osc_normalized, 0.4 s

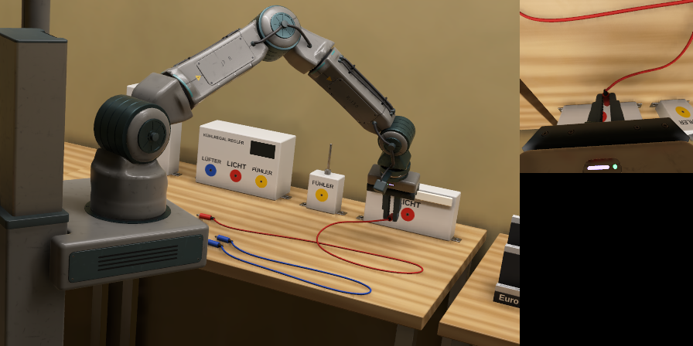R 715 -52 66, 31 23 -92, -56 83 2, 11. Base. Camera -669 -1429 684, 56 78 -27, 82 -56 9

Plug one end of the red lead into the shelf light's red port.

[0.157, 0.025, -0.048, -0.002, -0.001, -0.071, 1.00, 0.000, 0.000, 0.000]
